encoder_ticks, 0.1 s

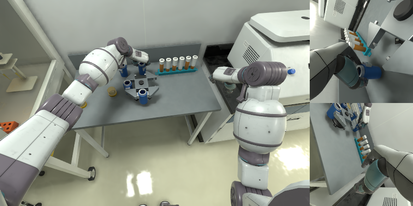R joints 20 14 15 126 27 -91 -48, 591 -362 966, 27 -33 -90, 77 63 0, 40, tips 22 17 153, 22 99 154, 9 54 93. L joints 65 15 -44 56 68 -53 -83, 914 35 846, 49 2 -87, -2 100 1, 27, tips 21 -25 153, 22 -90 155, 9 -54 90. Torso joints 534. Base. Camera 143 -5 1500, 56 -4 -83, -6 -100 0
2281,2212,2218,3480,2358,1009,1498,40,22,17,153,22,99,154,9,54,93,2785,2219,1544,2691,2824,1443,1100,27,21,-25,153,22,-90,155,9,-54,90,534,0,0,2048

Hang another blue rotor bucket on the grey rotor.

2280,2212,2219,3481,2358,1009,1498,40,22,16,153,22,100,154,8,54,93,2785,2224,1542,2708,2808,1444,1132,12,23,-48,148,25,-67,150,9,-54,86,535,0,0,2048
